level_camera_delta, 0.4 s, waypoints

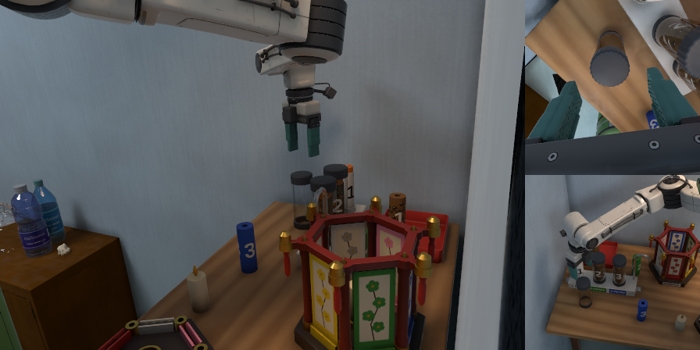R 81 272 984, 0 100 0, 56 0 -83, 72. Base. Camera 490, -3 32 95, 100 9 0

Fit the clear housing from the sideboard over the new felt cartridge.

R492582500500498500500 B500500500
